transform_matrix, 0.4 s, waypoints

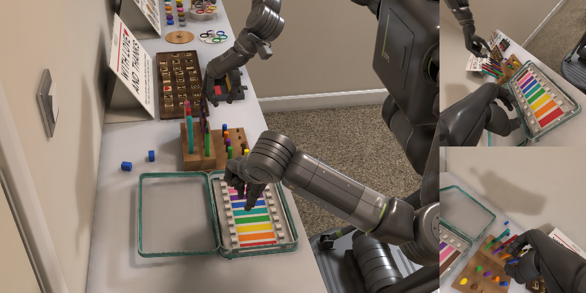R 488 -55 186, 1 0 -100, 100 5 1, 20, tips 15 29 124, 24 64 126, 7 64 125, -10 41 65, -21 39 59. L 463 264 133, 17 1 -98, -4 100 0, 20, tips 15 -29 125, 24 -64 125, 6 -64 125, -10 -41 66, -21 -39 60. Base. Camera 574 1014 851, -6 -79 -61, -100 8 -1
right matrix: -0.049 0.999 0.005 0.488 0.999 0.049 0.001 -0.055 0.000 0.005 -1.000 0.186; gripper: 0.020; thumb: 0.015 0.029 0.124; index: 0.024 0.064 0.126; middle: 0.007 0.064 0.125; ring: -0.010 0.041 0.065; little: -0.021 0.039 0.059
left matrix: -0.984 -0.044 0.175 0.463 -0.043 0.999 0.010 0.264 -0.175 0.002 -0.985 0.133; gripper: 0.020; thumb: 0.015 -0.029 0.125; index: 0.024 -0.064 0.125; middle: 0.006 -0.064 0.125; ring: -0.010 -0.041 0.066; little: -0.021 -0.039 0.060
base: 0.000 0.000 0.000

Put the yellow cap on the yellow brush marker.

right matrix: -0.049 0.999 -0.002 0.431 0.999 0.049 -0.001 -0.015 -0.001 -0.002 -1.000 0.119; gripper: 0.019; thumb: 0.015 0.030 0.124; index: 0.024 0.065 0.125; ring: -0.010 0.040 0.066
left matrix: -0.984 -0.044 0.174 0.463 -0.043 0.999 0.010 0.264 -0.175 0.002 -0.985 0.133; gripper: 0.019; middle: 0.006 -0.063 0.125; ring: -0.010 -0.040 0.066; little: -0.021 -0.039 0.059
